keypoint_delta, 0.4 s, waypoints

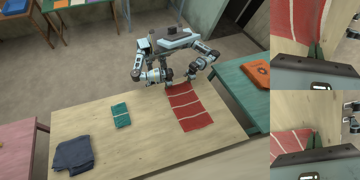R 284 1150 698, 3 99 -12, -26 12 96, 4. L 524 1149 769, 4 99 -12, -26 13 96, 4. Base. Camera 2000, -3 86 50, 100 4 0

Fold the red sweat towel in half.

R498444510500500503502499494 L497444504502499495500499503 B500500500
